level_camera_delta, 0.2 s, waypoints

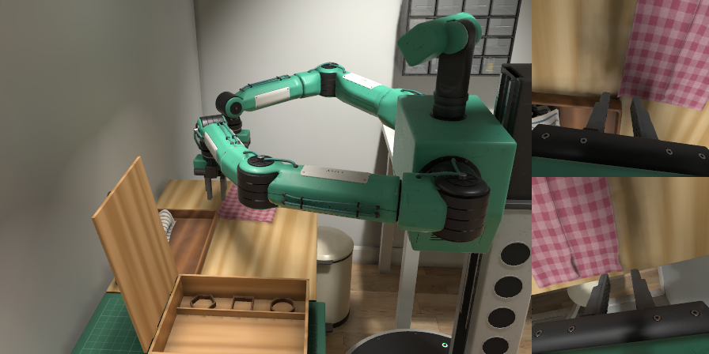R -122 728 1565, 1 100 0, -99 1 17, 30. L -160 728 1362, 0 100 0, 99 0 -16, 30. Base. Camera 1575, -1 44 90, 100 2 0

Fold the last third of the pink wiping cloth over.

R504532498499501501500 L504532502500500501500 B500500500
